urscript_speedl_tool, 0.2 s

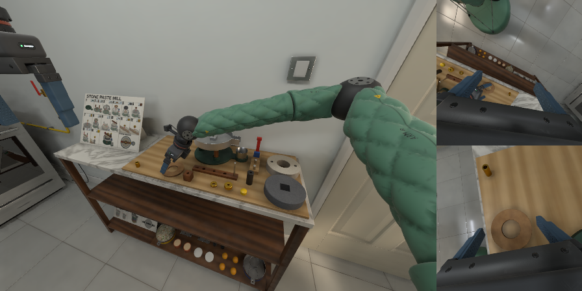R -204 391 513, -49 86 17, 32 0 95, 110. L -321 92 247, 0 100 0, -100 0 6, 110. Camera 446, 0 51 86, 100 0 0

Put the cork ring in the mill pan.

speedl(in_tool([-0.045, -0.003, 0.071, 0.04, -0.02, 0.02]), a=5) # right
rq_move(0) # right
speedl(in_tool([-0.002, 0.000, 0.001, 0.00, 0.00, 0.00]), a=5) # left
rq_move(0) # left
